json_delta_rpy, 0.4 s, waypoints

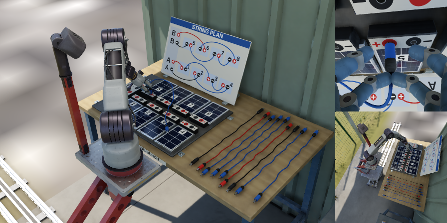R 779 475 92, 59 -5 -81, 7 100 0, 43, tips 18 -29 147, 18 30 147, -18 6 141, -18 -7 140. Camera -415 -1007 1267, 55 60 -58, 71 -70 -6

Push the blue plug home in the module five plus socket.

{"arm": {"position": {"x": -0.3, "y": -2.8, "z": -20.4}, "rotation": {"roll": -0.2, "pitch": 0.6, "yaw": 0.0}, "thumb": {"thumb_x": 0.0, "thumb_y": 0.1, "thumb_z": 0.0}, "index": {"index_x": 0.0, "index_y": -0.2, "index_z": -0.3}, "middle": {"middle_x": 0.0, "middle_y": -17.4, "middle_z": -9.4}, "ring": {"ring_x": 0.0, "ring_y": 17.2, "ring_z": -8.9}}}
